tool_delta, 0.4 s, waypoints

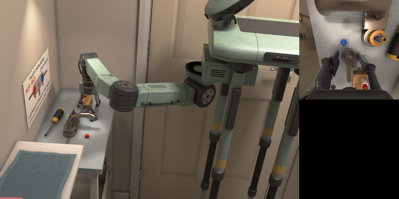R -223 915 1505, 0 100 0, -100 0 2, 58. Camera 954, 3 49 87, 100 -6 0

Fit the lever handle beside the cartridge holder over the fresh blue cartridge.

R500500516500500500500
